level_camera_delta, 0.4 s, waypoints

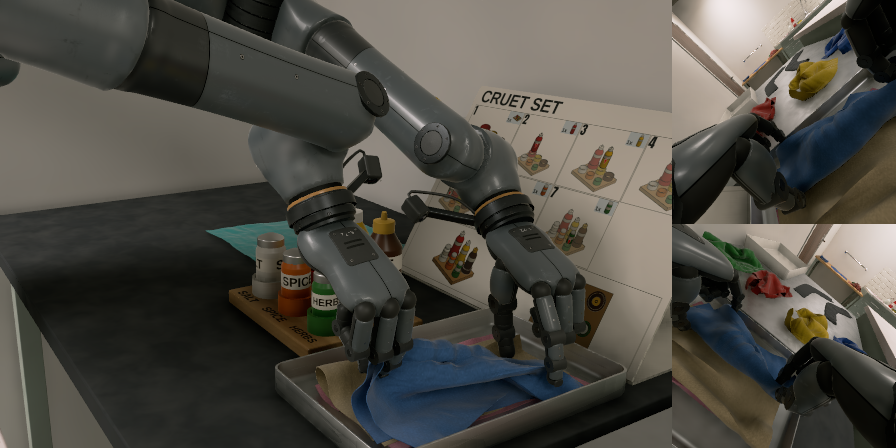R 37 330 664, -1 100 9, 59 8 -80, 0, tips 16 42 122, 24 54 123, 6 45 63, -14 43 56. L 206 350 724, 8 99 -13, -43 16 89, 46, tips 17 -4 124, 28 -90 126, 6 -43 75, -13 -40 67. Base. Camera 390, 0 28 96, 100 -1 0

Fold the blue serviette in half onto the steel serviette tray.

R500500500t503515494i499486494m500500500r500500500 L498503505500500500493t500494500i500505500m500499501r500500501 B500500500
